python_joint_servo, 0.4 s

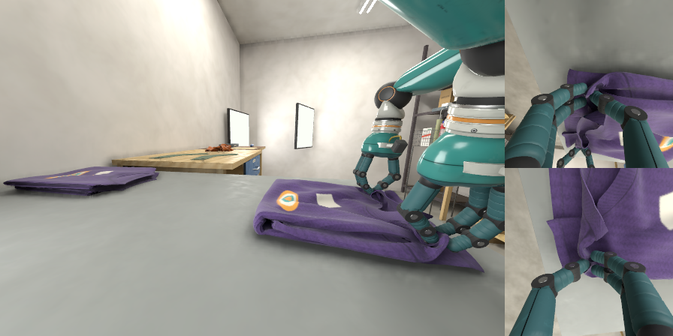R joints 52 115 -49 99 114 -63 -49, 409 -536 34, 4 6 -100, 62 78 7, 1, tips 0 -8 143, 12 11 146, -12 10 145. L joints 144 -22 -89 58 -79 62 160, 245 -375 34, 15 -22 -96, 65 76 -7, 3, tips 0 9 143, 12 -11 145, -12 -10 145. Torso joints 386. Base. Head -28 10. Camera 178 -44 167, 87 -46 -17, -47 -88 0
right.servo_j([0.899, 2.004, -0.853, 1.724, 1.991, -1.093, -0.861])
right.gripper.move(0.001)
right.move_thumb(0.000, -0.008, 0.143)
right.move_index(0.012, 0.011, 0.146)
right.move_middle(-0.012, 0.010, 0.145)
left.servo_j([2.509, -0.378, -1.559, 1.017, -1.379, 1.086, 2.794])
left.gripper.move(0.003)
left.move_thumb(0.000, 0.009, 0.143)
left.move_index(0.012, -0.011, 0.145)
left.move_middle(-0.012, -0.010, 0.145)
torso.move(0.386)
base.move(0.000, 0.000, 0.000)
head.move(-0.489, 0.176)

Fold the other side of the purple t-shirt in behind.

right.servo_j([0.895, 2.018, -0.863, 1.722, 2.007, -1.084, -0.881])
right.gripper.move(0.026)
right.move_thumb(0.000, -0.022, 0.145)
right.move_index(0.012, 0.021, 0.147)
right.move_middle(-0.012, 0.021, 0.147)
left.servo_j([2.501, -0.366, -1.552, 1.031, -1.382, 1.063, 2.802])
left.gripper.move(0.027)
left.move_thumb(0.000, 0.022, 0.146)
left.move_index(0.012, -0.021, 0.146)
left.move_middle(-0.012, -0.022, 0.146)
head.move(-0.487, 0.176)
